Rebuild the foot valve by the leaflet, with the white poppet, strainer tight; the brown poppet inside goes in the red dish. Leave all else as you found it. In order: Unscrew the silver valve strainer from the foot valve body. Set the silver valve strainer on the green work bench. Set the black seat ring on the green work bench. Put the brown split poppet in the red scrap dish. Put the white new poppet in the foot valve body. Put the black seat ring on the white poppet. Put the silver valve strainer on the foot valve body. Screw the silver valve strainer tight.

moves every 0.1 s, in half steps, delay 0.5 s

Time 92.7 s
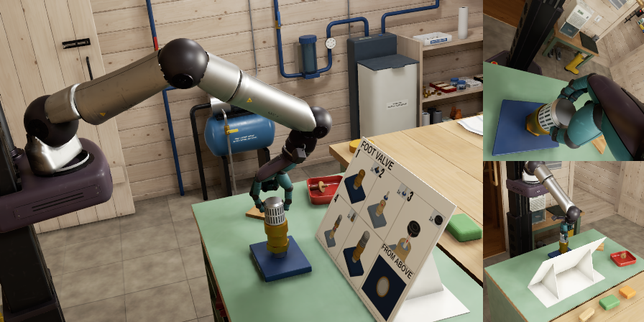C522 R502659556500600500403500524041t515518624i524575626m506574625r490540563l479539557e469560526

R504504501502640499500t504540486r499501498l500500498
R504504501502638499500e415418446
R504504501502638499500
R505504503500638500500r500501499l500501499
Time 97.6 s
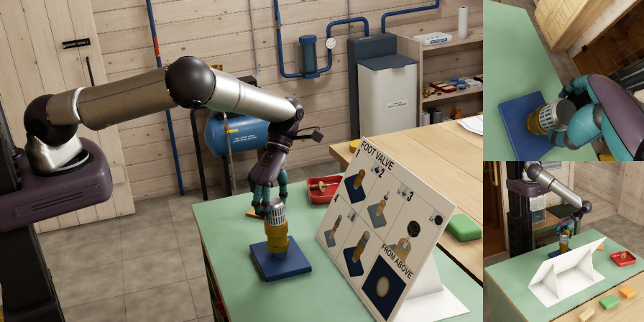C522 R502659556500600500444501417056t515512625i524582626m506583626r490541563l478540557e471568524

R502504501500368500500e429432422
R501504504501368502500
R501502504501366502500e413442407
R501502504500366500500
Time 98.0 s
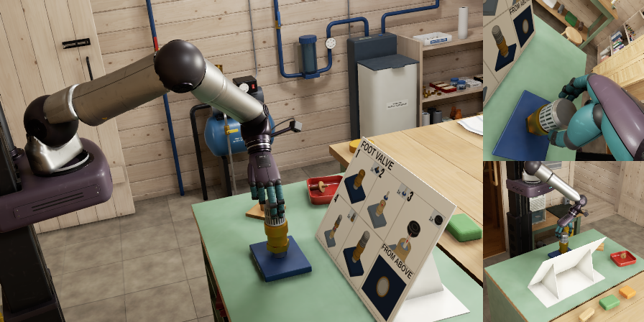C522 R502659556500600500520500402056t515512625i524582626m506583626r490541565l478540559e467559521

R502502501502366499500
R502502501502366499500
R504502499502368499500
R504502499502368499500
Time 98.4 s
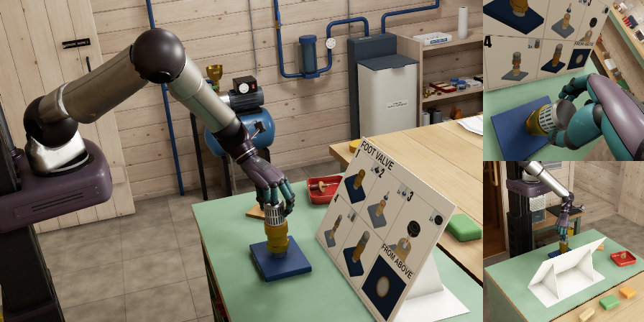C522 R502660556500600500584500445056t515512625i524582626m506583626r490541566l479539560e459550511

R504502499501368502500e482476501
R504504499501366502500
R506502498501366502500e512512505
R505502497503368503500
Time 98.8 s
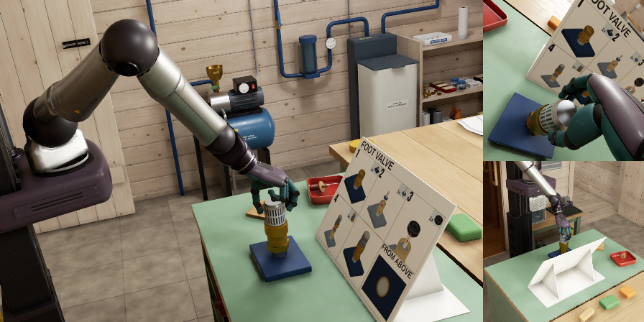C522 R502659557500600499598500522056t515512625i524582626m506583626r490541566l479539560e450543502

R507502496501368504500
R508502498501368502500
R508504500501368502500
R509504502501368502500
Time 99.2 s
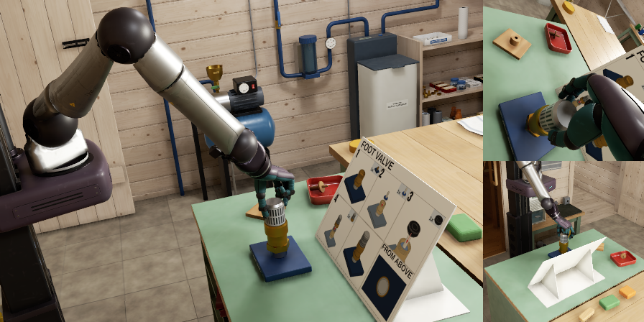C522 R502659557501600499553501585056t515512625i524582626m506583626r490541566l479539560e450540506

R509502504499368502500
R511502503499372502500
R511502503499396502500
R511502503501428502500
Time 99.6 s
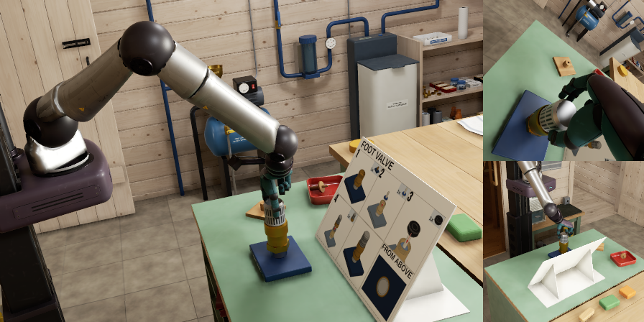C522 R501659556501600500477501597056t515512625i524582626m506583626r490541566l479539560e458548510

R509502504500460500500
hold
hold
R507504504
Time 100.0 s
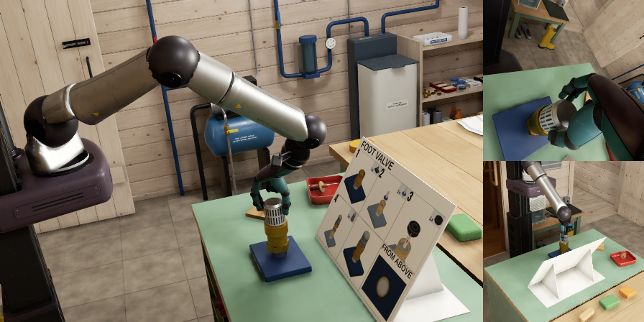C522 R501659556501600500415501553056t515512625i524582626m506583626r490541566l479539560e467557521

hold
hold
hold
Rt500505500i500495500m500495500
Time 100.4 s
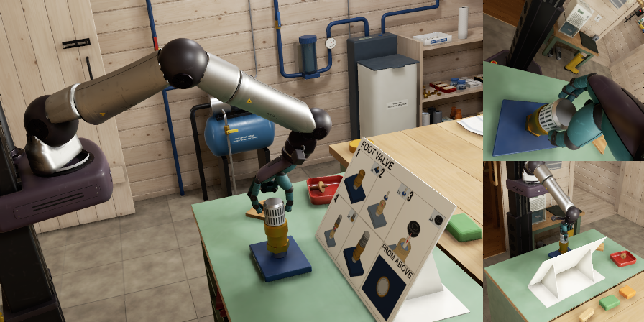C522 R502659556500600500403500522056t515512625i524582626m506583626r490541566l479539560e469560526

hold
Ri500495500m500495500
Rt500504500i500495500m500494500
Rt500499500i500495500m500494500
Rt500500499i500499500m500499500
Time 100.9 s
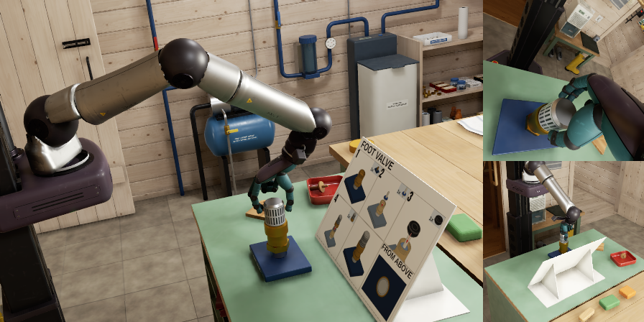C522 R502659556500600500402500522055t515512625i524582626m506582626r490541566l479539560e469560527

Rt501515498i499493499m500494498r500500499l500501499
Rt503531492i498486497m500487495r500500497l500500497
R506502500500508500500t504540487i498480495m500481493l501500497
R504502501500544500500r500500497l501500497
R504502501500588500500t504539487i498478494m499479493r500500497l501501497
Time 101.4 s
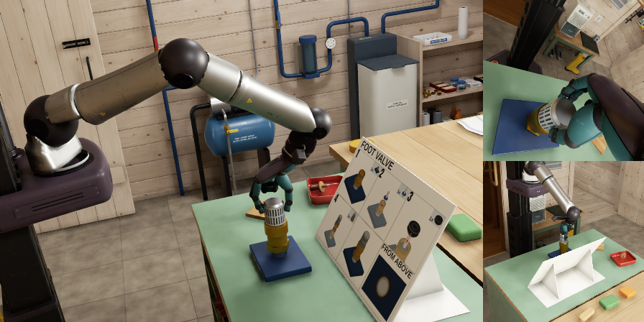C522 R502659556500600500402500522046t515515625i524576626m506575626r490541566l479539560e469560527

R504502501500620500500
R504502501500634500500r499500497l500500498
R504502501501636502500m500480493r499500497l500500498e424420417
R504502501502638501500
R504502501502638499500t505540486i497479495r500501497l500501498
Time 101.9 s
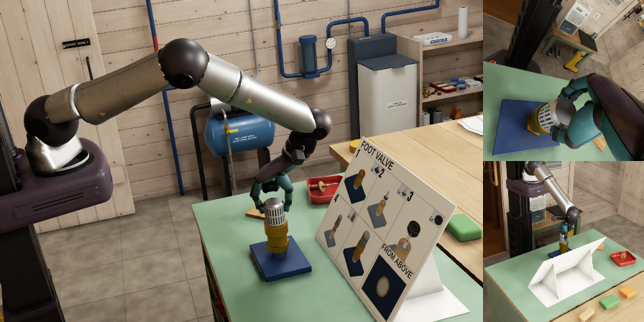C522 R502659556500600500404500529042t515518624i524575625m506575625r491540563l479539557e469559526

R502502501502638499500
R503502503500638500500
R503502503500638500500r500501499l500501499
R503502503500638500500
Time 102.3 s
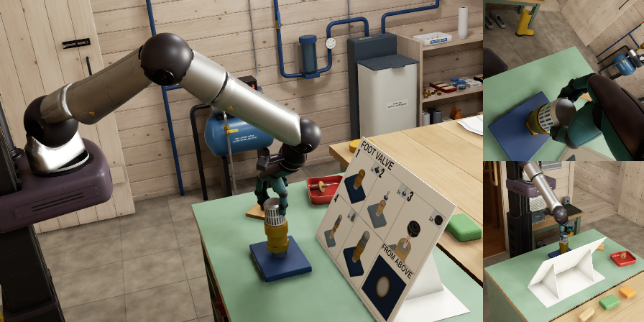C522 R502659556500600499448501585041t514518624i525575625m506574625r490540559l479540554e462553514

R502502501499636498500
R502502501500636500500t506541486i497481495m499482493r500502499e462518436
R503502503500636500500
R503502503500636500500e510540475
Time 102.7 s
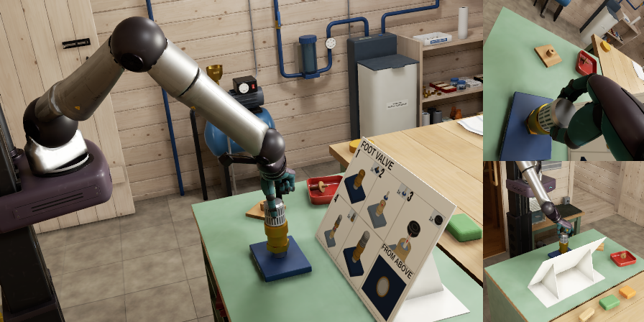C522 R502660556500600500526500597041t514518624i524574625m506574625r490541557l479541552e453543507

R503502503499636498500
R503502503498636499500e545532536
R503502503498636499500
R503502505498638499500e550534557
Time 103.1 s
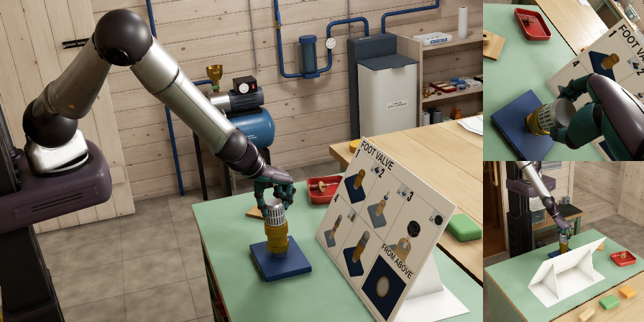C522 R502660556500600500588500548041t514517624i524574625m506573625r490542556l478542551e448540503

R505502505498638499500
R505502505498638501500
R505502505498636501500
R505502505498636501500e523540525
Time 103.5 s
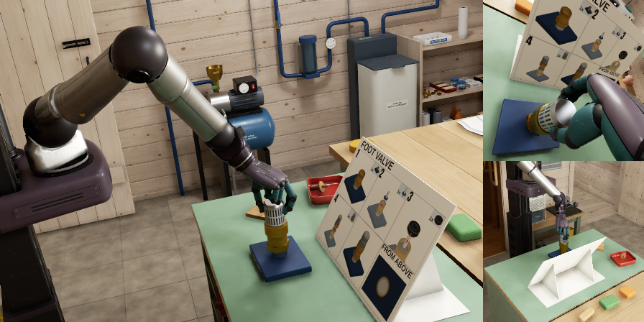C522 R502660556500600501595501470041t514517624i523574625m505573625r490543556l478542551e455549505

R505502505498636501500
R507502504500638500500
R507502504500638500500
R507502504500638500500
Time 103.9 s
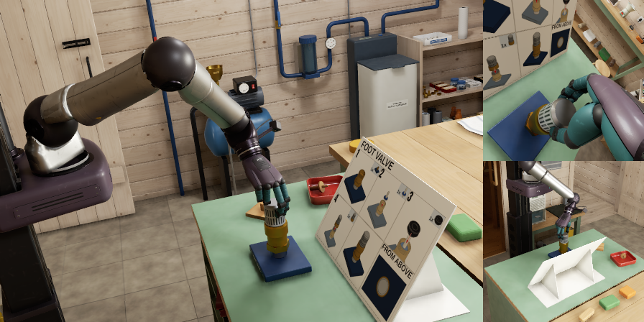C522 R502660556500600501544500410041t515517624i523574625m505573625r490543556l478542551e465558516

R507502504501634502500
R509502502501622502500
R509502502501608502500e476510432
R509502502500594500500
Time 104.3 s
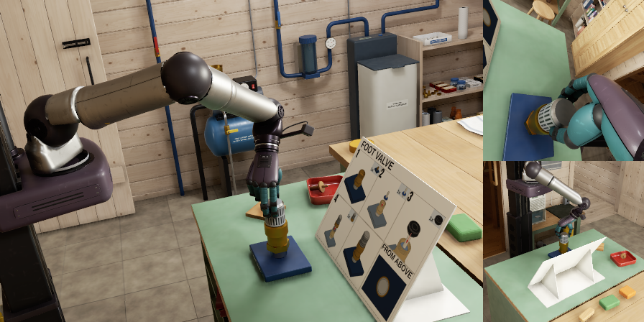C522 R502660556500600500466500406041t515517624i523574625m505573625r490543556l478542551e470567522

R507502502500582500500
R507502502500572500500
R507502502500564500500
R507502502502558499500
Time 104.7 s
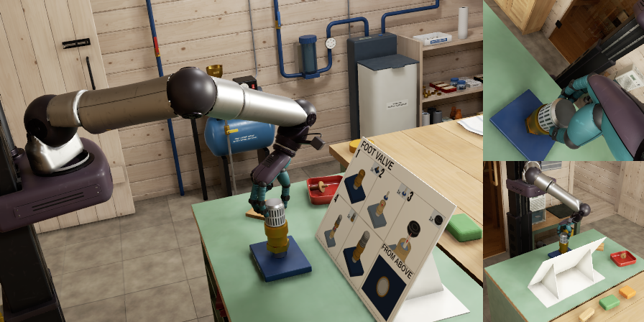C522 R502660556500600500409500458041t515517624i523574625m505573625r490543556l478542551e471574520

R507502502502552499500
R507502502502546499500
R507502504502540499500
R507502504500528500500t513540487m499479493
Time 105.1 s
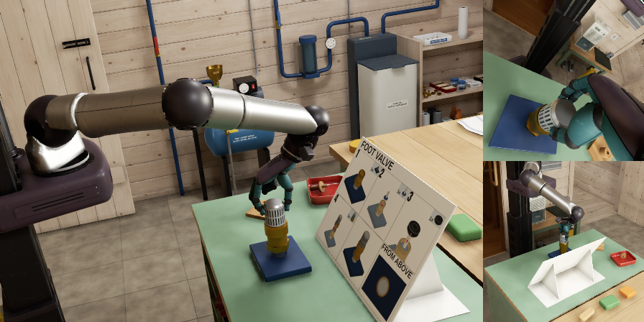C522 R502660556500600499400500507041t514517624i523574625m505573625r490543556l478542551e469577514

hold
Rt516540486
hold
Rt517540486i497480494
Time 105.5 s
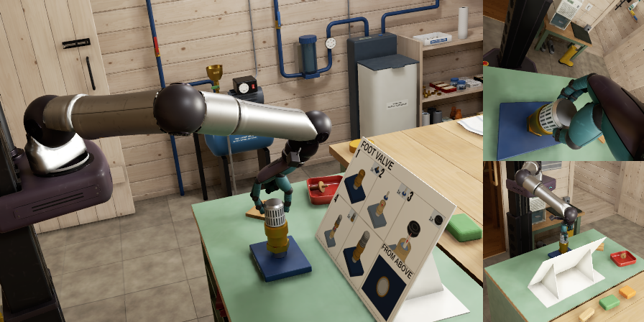C522 R502660556500600499407500537041t509518624i524574625m506575625r490543556l478542551e466577508

hold
Rt510521496i498490498m499489497
R505500503t499500500i499500500m501501500
R505498503t498498500i499502500m501503500
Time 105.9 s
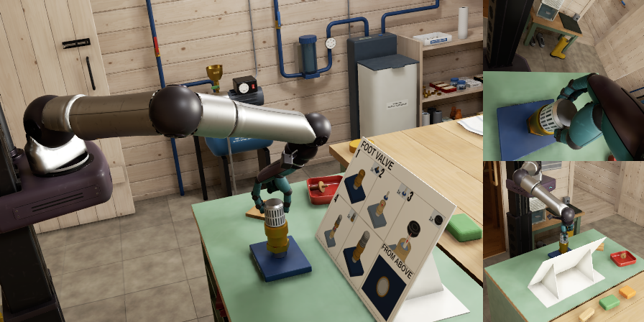C522 R502660556500600499412500547041t507519624i525573625m507575625r490543556l478542551e465577506

Rt499496500i499504500m501505500
R507490502t502490500i499510500m500510500r500499502l500499501
R504480501t505479499i499522499m500521499r500496504l501497503
R504466501500496500500t506474499i499524500m500526500r500499505l501498505
R504454501501486502500r500499503
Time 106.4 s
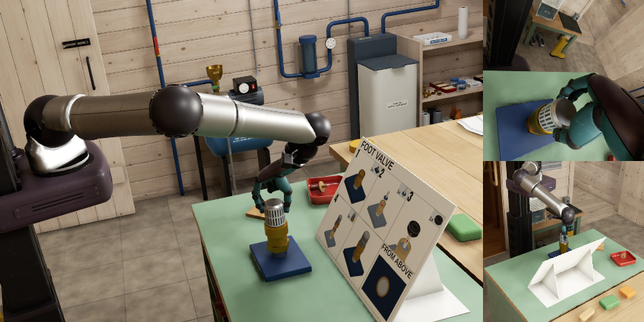C522 R502660556500600499412500547042t509518624i526574625m506575626r490543556l478542551e465577506

R505452503497464505500t503490499r499501505l500500502
R501456504491432506500t502498500i500503499l500500502
R497464505488402507500i500503499
R493468504484384509500r500500502l500500502
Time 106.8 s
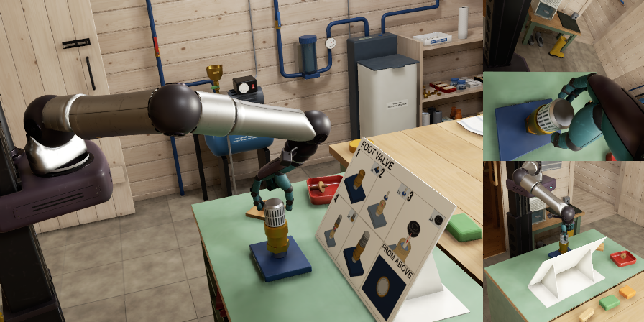C522 R502658556500600499412500548065t509507624i524586626m507587626r490542558l478540552e464576505

R489470505481376507500l500500502e502408568
R485470506478372504500e487376574
R482472503479370499500r500499501e469358568
R480476501480370495500l501500501
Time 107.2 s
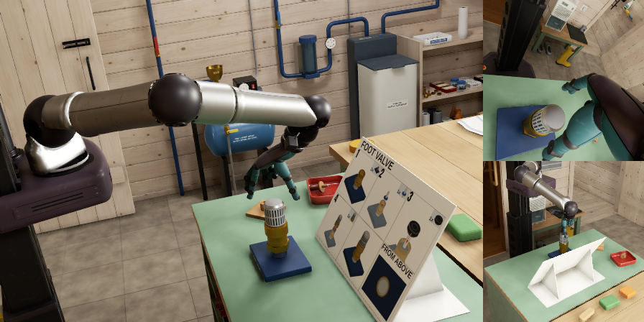C522 R501650556499600498405499531096t514487623i524603625m507606626r490541563l479539556e466572509

R481476497481372493500
R479478497482372488500
R479478497486372485500
R477478498490372484500e412390459
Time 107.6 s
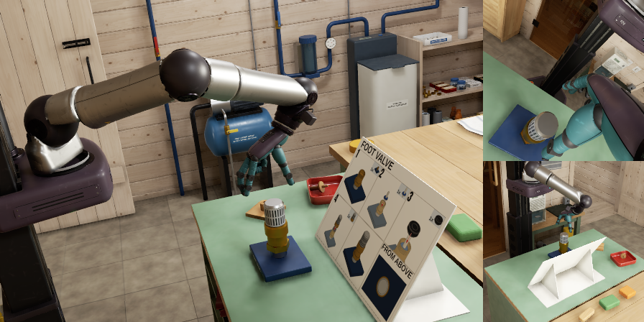C522 R499644556501599488407496463096t515488623i524606624m507606626r490541565l478539559e469562524

R476478496493372483500e398392443
R475478492497372482500e381396428
R473480493501376481500e367402422
R472482495504384484500e357416414
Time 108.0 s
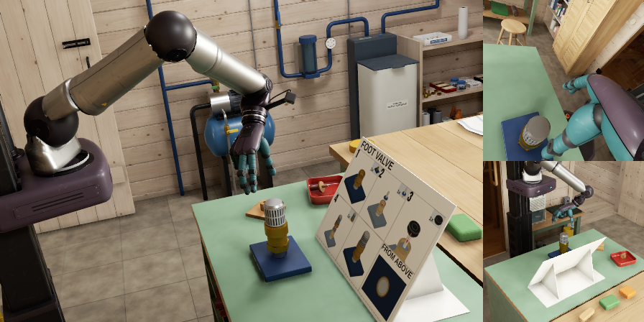C522 R496639556518597483459492409096t515488623i524606624m507606626r490540566l479539560e464545532

R472488497505400488500e359436414
R475492498506422490500
R484496500505446495500
R492500502505470497500
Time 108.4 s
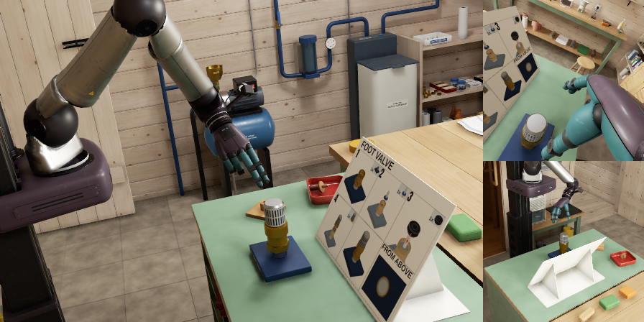C522 R493635555536593499531487406096t515488623i524606624m507606626r490540566l479539560e451530525

hold
hold
hold
R506502500500500500500
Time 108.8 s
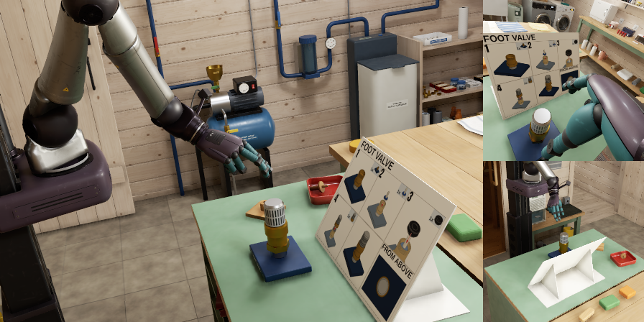C522 R488632554536590524579484441096t515488623i524606624m507606626r490540566l479539560e434521511

hold
hold
hold
hold
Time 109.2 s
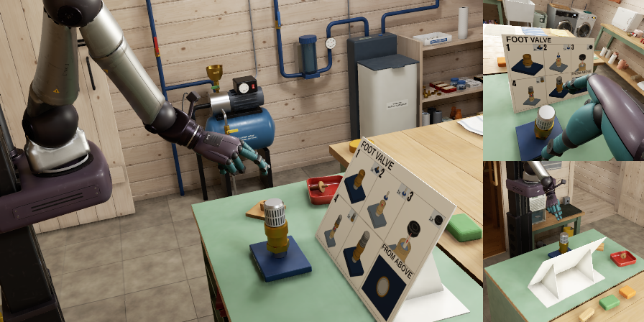C522 R486631555533589530586484452096t515488623i524606624m507606626r490540566l479539560e429520507

hold
hold
hold
hold
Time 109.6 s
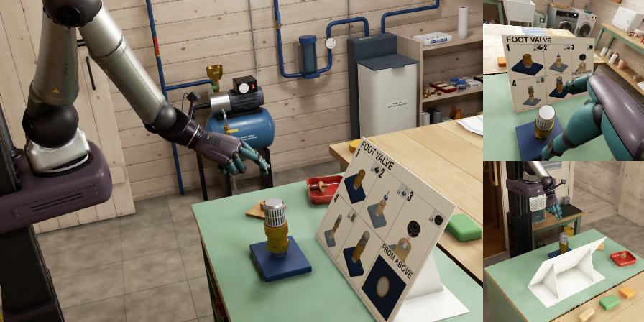C522 R486631554533589530586484452096t515488623i524606624m507606626r490540566l479539560e429520507

hold
hold
hold
hold
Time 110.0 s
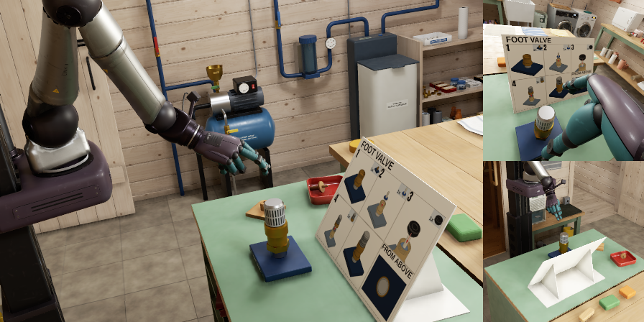C522 R486631554533589530586484452096t515488623i524606624m507606626r490540566l479539560e429520507

hold
hold
hold
hold
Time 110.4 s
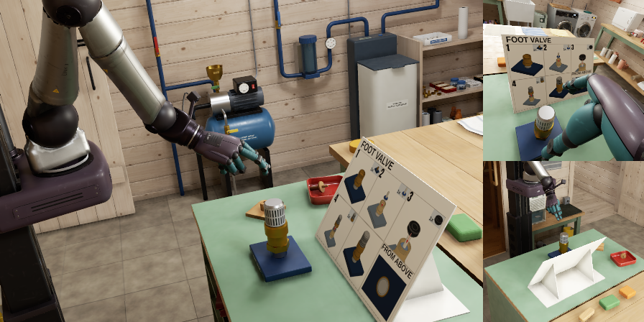C522 R486631554533589530586484452096t515488623i524606624m507606626r490540566l479539560e429520507

done
